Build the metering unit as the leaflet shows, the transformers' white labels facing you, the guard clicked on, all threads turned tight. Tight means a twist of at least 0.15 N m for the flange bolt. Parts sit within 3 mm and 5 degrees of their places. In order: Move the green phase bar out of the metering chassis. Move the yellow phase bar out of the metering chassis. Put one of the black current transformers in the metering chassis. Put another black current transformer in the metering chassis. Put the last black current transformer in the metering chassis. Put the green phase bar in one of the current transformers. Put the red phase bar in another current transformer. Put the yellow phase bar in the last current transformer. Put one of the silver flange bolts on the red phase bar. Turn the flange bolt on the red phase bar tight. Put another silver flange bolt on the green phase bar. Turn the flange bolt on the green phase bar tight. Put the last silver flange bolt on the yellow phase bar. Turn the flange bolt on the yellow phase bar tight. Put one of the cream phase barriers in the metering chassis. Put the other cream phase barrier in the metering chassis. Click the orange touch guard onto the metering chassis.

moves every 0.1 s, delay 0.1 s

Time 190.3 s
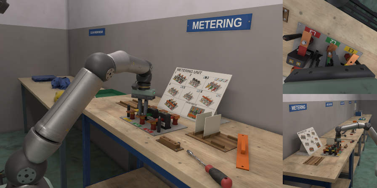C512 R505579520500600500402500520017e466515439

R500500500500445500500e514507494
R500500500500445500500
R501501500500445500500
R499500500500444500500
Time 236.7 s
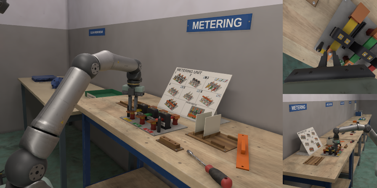C512 R492579539500600500598500479017e449516460

R500500500499452500500
R500500500500447500500e511502495
R500500500500445500500
R501500499500444500500
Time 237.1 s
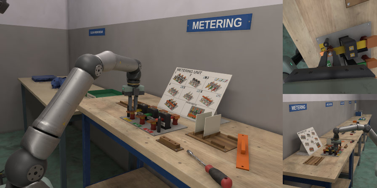C512 R492579539500600500587500550017e452517458

R500500501500444500500
R500500500500445500500
R500500500500445500500
R500500499500445500500e512503495
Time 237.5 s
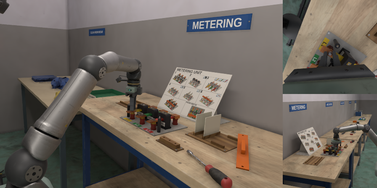C512 R492579539500600500509500600017e456518456

R500501500500444500500
R500500500500445500500
R499500500500445500500
R500500500500445500500
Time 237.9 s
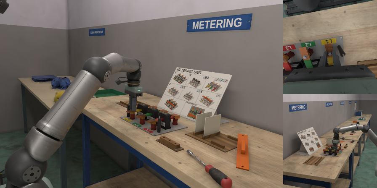C512 R492579539500600500431500573017e461519454

R500500500500444500500
R500500500500444500500e513507497
R500500500499445500500
R501501500500445500500
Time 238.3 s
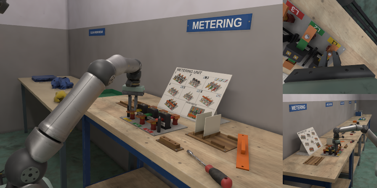C512 R492579539500600500400500506017e465521452

R500500500500445500500
R500500499500445500500
R499500501500444500500e512508497
R500500500500445500500
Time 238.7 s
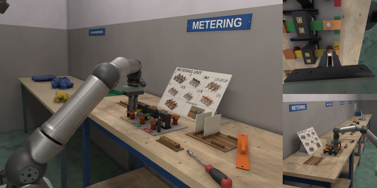C512 R492579539500600500437500422017e470525451

R501500500500445500500
R500500500500449500500
R500500500500456500500
R500501500500470500500
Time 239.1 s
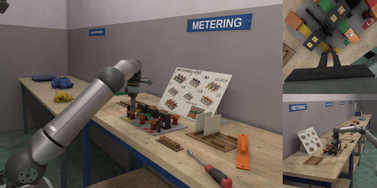C512 R492579539500600500509500400017e474528451

R500500500500487500500
R500500500500497500500
hold
hold
R500500500500500500483
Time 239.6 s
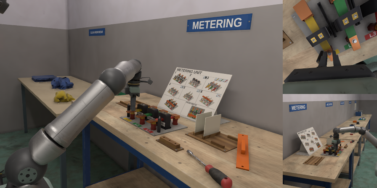C512 R492579539500600500520500402017e475528451

hold
hold
hold
R500500499500509500500
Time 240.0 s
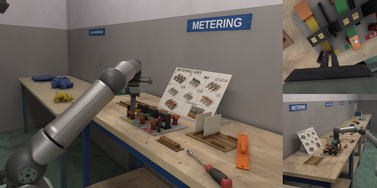C512 R492579539500600500521500402009e475528451

R500500499500524500500e498498500
R500500499500538500500
R500500499500548500500
R500500499500554500500
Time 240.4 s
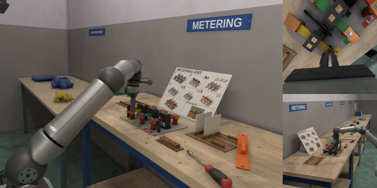C512 R492579539500600500469500405009e472526451

R500500499499556500500
R500500499499556500500e491494503
R500500499500556500500
R500500499500556500500
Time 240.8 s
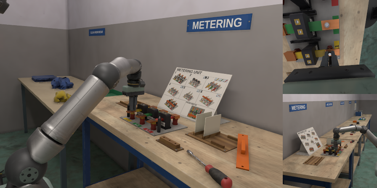C512 R492580539500600501408500461009e468523452

R500500499499556500500
R500500499499556500500
R500500499499555500500e492496503
R500500499500555500500
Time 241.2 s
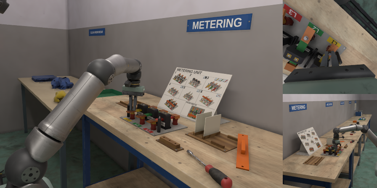C512 R492580539500600500410500543009e463520453

R500500499500556500500
R500500499500556500500
R500500499500555500500
R500500499500555500500
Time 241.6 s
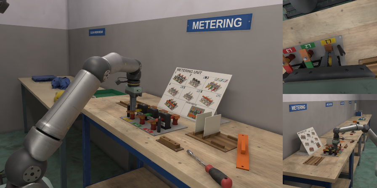C512 R492580539500600501473500596009e458518455

R500500499500556501500
R500500499500556501500e494500504
R500500499499555500500
R500500499499555500500
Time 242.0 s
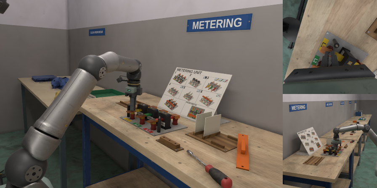C512 R492580539500600501546500589009e456517456

R500500499500555500500
R500500499500555500500
R500500499499556500500
R500500499499551500500
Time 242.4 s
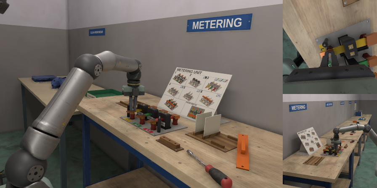C512 R492580539500600501597500525009e451517458

R500500499500544500500
R500500499500530500500e498499501
R500499499500513500500
R500499499499503500510
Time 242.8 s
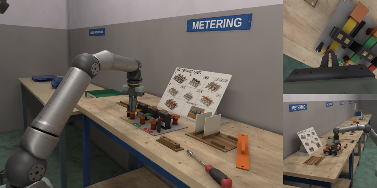C512 R492580539500600500595500469009e449516459

R500499499499500500508
hold
R500500500
R500501501500491500500
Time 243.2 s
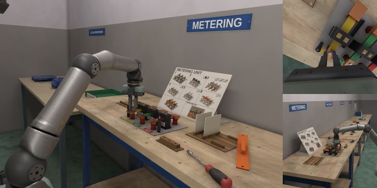C512 R492579539500600500595500469017e449517460

R500500501500477500500
R500500500500462500500
R500500500500451500500
R500500500500446500500
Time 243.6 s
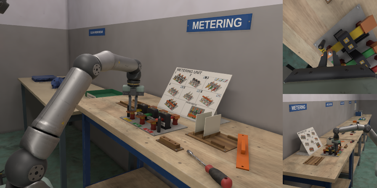C512 R492580539500600500598500521017e451517459

R500500500500445500500
R500500500500445500500
R500500500500445501500e512502494
R500501500500445501500
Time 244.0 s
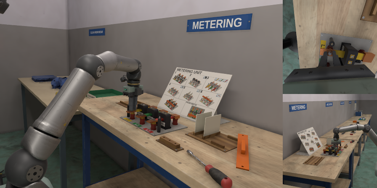C512 R492579539500600500549500587017e455517456

R500501500500444500500
R499500500500445500500
R500499499500445500500
R500500500500444500500e512505495
